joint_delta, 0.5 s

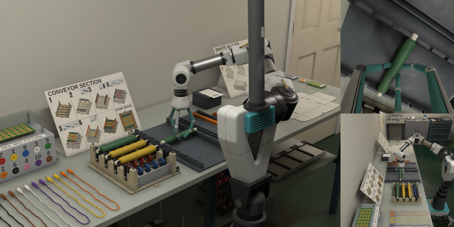R joints 116 41 -120 95 -77 73 48, 553 -161 38, 0 -1 -100, -100 0 0, 32, tips 0 -26 200, 16 13 198, -16 13 198. Torso joints 275. Base. Camera -959 1253 1033, 69 -61 -39, -66 -75 1

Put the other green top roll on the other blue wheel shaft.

R577485533509562575517485t500509498i497494498m504495498 B500500500
